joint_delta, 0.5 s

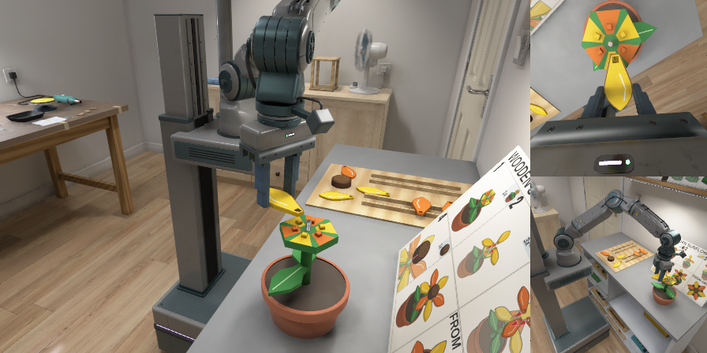R joints 27 51 -55 79 41 73 124, 374 -499 203, -3 3 -100, -47 -88 -1, 44. Torso joints 539. Base. Camera 554 -963 460, -36 84 -41, 92 40 0

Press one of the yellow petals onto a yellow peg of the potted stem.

R493501501515504487502490 B500500500
